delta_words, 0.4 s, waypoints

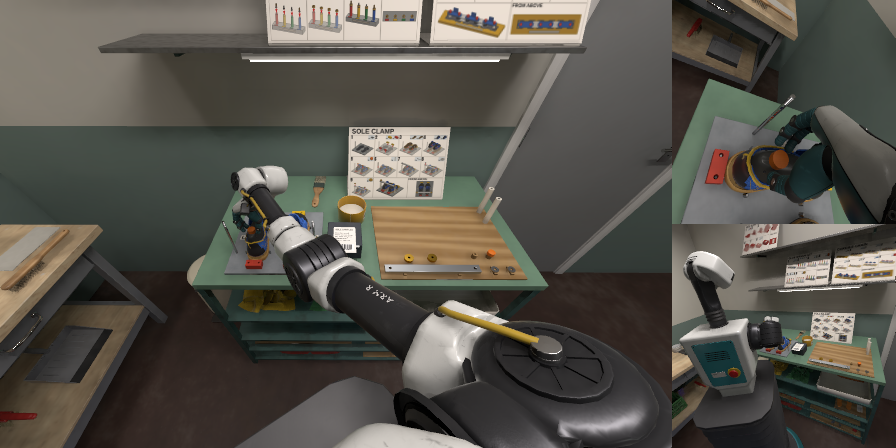R -274 576 553, 0 100 -4, -94 1 34, 34, tips 15 22 124, 24 71 126, 6 71 125, -10 42 58, -22 41 52. Base. Head -30 45. Camera 710, 0 71 71, 100 0 0

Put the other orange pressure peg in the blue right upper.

R right 5 up 21 away 1 cw 1 open 2t500499500i499501500m500501500r500499505l501499506 B500500500 E501500
